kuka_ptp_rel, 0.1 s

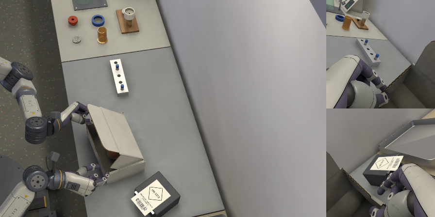R joints 1 47 -14 131 1 -61 121, 545 -270 125, 72 51 -48, 58 -82 0, 13, tips 15 27 124, 15 67 125, 7 43 72, -10 41 63, -22 40 58. L joints 42 -3 -70 97 -33 -112 148, 557 -61 119, 85 -24 -47, -27 -96 0, 0, tips 17 -38 125, 18 -53 126, 6 -45 63, -10 -43 56, -22 -42 50. Torso joints 626. Camera 488 -866 1503, 20 49 -85, 97 -25 8

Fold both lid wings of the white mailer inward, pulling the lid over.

R: PTP_REL {A1 -2.50, A2 2.38, A3 1.73, A4 1.52, A5 -0.64, A6 2.32, A7 0.06}
R: GRIP(14.9)
R: SET_middle({middle_x 0.0, middle_y -0.1, middle_z 1.2})
R: SET_ring({ring_x 0.0, ring_y -0.1, ring_z 1.2})
R: SET_little({little_x 0.9, little_y -0.2, little_z 1.0})
L: PTP_REL {A1 0.00, A2 0.04, A3 0.05, A4 0.01, A5 0.04, A6 0.04, A7 -0.01}
